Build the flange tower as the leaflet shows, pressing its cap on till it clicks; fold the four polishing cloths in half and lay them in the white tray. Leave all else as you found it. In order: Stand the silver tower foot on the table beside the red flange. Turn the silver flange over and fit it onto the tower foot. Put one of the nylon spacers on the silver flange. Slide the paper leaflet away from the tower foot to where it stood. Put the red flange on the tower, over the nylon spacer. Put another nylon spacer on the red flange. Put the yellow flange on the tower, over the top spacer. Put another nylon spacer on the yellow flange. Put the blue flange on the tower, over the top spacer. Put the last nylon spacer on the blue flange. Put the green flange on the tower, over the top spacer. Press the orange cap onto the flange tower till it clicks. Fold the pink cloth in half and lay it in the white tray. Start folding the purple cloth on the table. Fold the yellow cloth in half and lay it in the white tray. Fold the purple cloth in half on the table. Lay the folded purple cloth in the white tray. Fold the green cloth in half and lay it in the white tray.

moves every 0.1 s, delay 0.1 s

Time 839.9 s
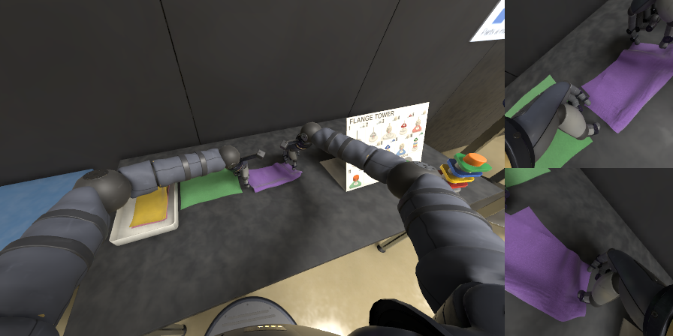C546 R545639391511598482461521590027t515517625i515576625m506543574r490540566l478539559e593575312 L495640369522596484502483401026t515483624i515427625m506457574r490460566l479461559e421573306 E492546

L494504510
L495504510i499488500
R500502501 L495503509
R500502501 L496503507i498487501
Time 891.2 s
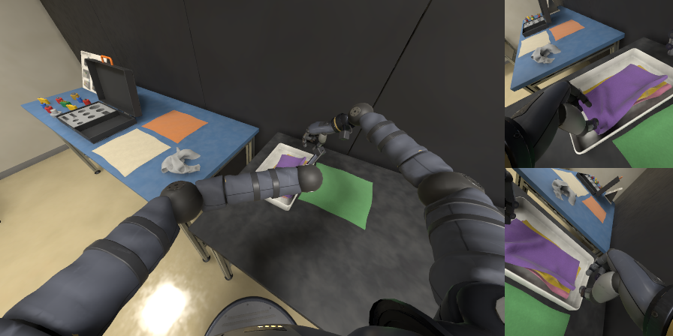C546 R564615395495599512415490551014t515526624i515567626m506543574r490540566l479539560e606574303 L532625353529593524575494434015t515474624i515432625m506456574r490459566l479461560e459580304 E492546

L497484503
L498492501
hold
hold
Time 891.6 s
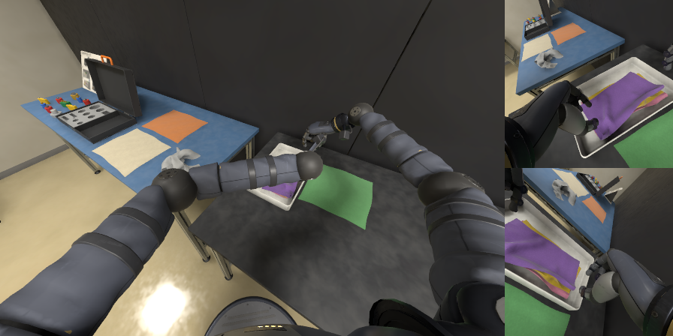C546 R564615395495599512415490551014t515526624i515567626m506543574r490540566l479539560e606574303 L530617354529593524575494434015t515474624i515432625m506456574r490459566l479461560e457574307 E492546

hold
L498507499499501499500
L495514498498501499500
L491520497497502499500
L490524496497503499500
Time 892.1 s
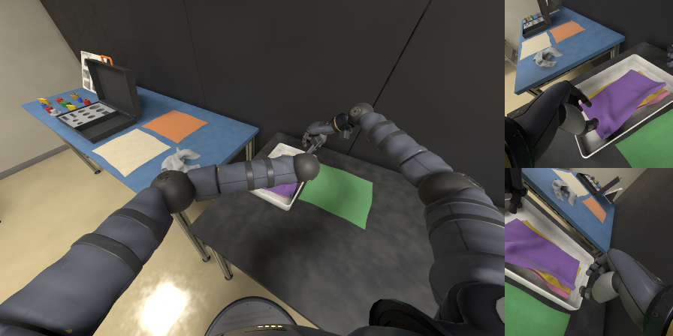C546 R564615395495599512415490551014t515526624i515567626m506543574r490540566l479539560e606574303 L529620354530593522575492434015t515474624i515432625m506456574r490459566l479461560e456576307 E492546

L490526496497502499500
L492524497497502499500
L496520498
L499517499e499505498
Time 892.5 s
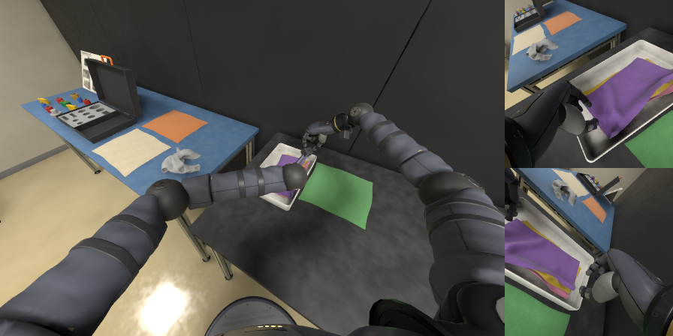C546 R564615395495599512415490551014t515526624i515567626m506543574r490540566l479539560e606574303 L525631352532593517572488432015t515474624i515432625m506456574r490459566l479461560e451582305 E492546

L500512500
L500507500
L500503500
hold
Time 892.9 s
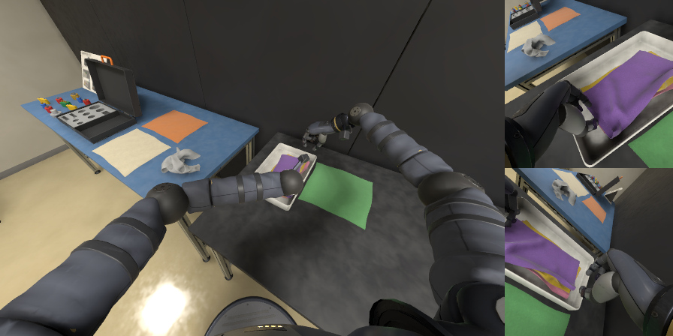C546 R564615395495599512415490551014t515526624i515567626m506543574r490540566l479539560e606574303 L525636352532593516572488431015t515474624i515432625m506456574r490459566l479461560e451584304 E492546

hold
hold
L500501500
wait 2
L500501499
